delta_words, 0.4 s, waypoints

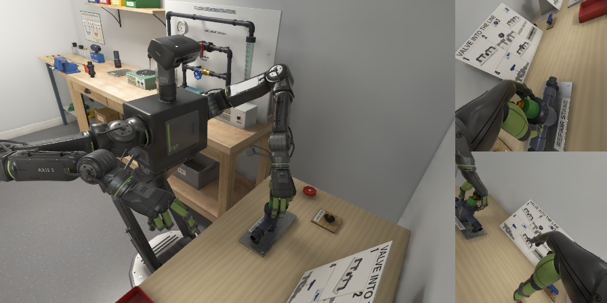R -109 490 449, 33 94 -10, 90 -34 -27, 96, tips 15 -12 123, 24 105 124, 6 106 125, -10 40 66, -21 39 59. L 191 610 661, -1 100 0, -8 0 100, 52, tips 14 -12 124, 24 -80 125, 5 -79 125, -10 -43 56, -22 -42 51. Base. Camera 713, 3 51 86, 100 -5 0

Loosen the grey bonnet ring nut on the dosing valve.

R right 0t500500500i499500500m500500500r500500500l500500500 L left 2 down 3 away 2 ccw 24 close 15t506475496i498515498m501512497r500500500l500500500 B500500500
